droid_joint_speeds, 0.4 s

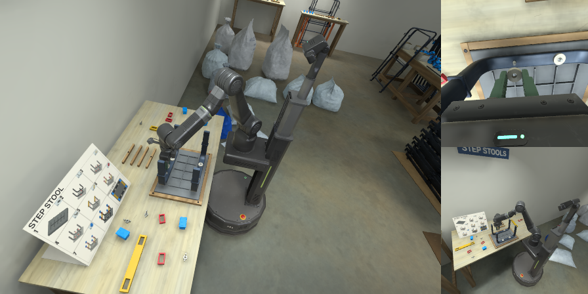R joints -48 44 78 0 58 48, 467 362 116, 0 0 -100, 1 -100 0, 27. Torso joints 410. Base. Camera 225 1137 1047, -1 -73 -68, -98 -13 16

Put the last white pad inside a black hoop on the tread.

[0.00, 0.07, 0.02, 0.00, -0.09, 0.00, 1.00, 0.000, 0.000, 0.000, 0.000]
